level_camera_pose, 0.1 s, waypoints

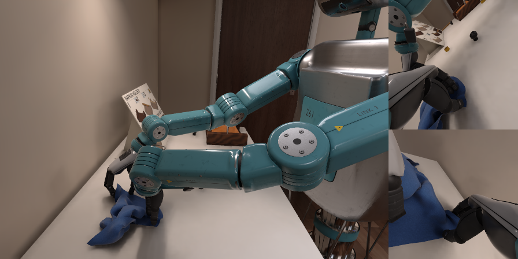R -202 421 665, 1 100 0, -94 1 -34, 29, tips 15 23 124, 21 69 125, 4 65 125. L -91 421 559, -1 100 0, 23 0 -97, 24, tips 15 -26 124, 21 -65 125, 5 -65 125. Base. Camera 436, 1 30 95, 100 -4 0
R449605416501600500406501466029t500500500i500500500m500500500 L477605390499600500523500403024t500500500i500500500m500500500 B500500500

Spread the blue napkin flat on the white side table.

R450607417500600500406500466017t500506500i500494500m500493500 L477607389500600500524500403015t500496500i500505500m500505500
